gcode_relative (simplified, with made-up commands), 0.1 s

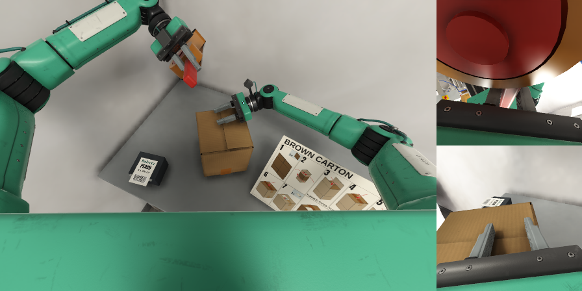R 608 -4 223, -20 94 -28, 98 21 0, 50. L 582 69 452, -61 -60 -52, 21 -76 62, 22. Base. Head 0 58. Camera 123 2 787, 52 -1 -85, -1 -100 0

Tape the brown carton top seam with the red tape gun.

T1 G91 G1 X0.0 Y0.0 Z0.0 A0.0 B0.0 C0.0 S50.3
T2 G91 G1 X-23.4 Y-13.3 Z-2.8 A-2.9 B2.6 C3.4 S0.0
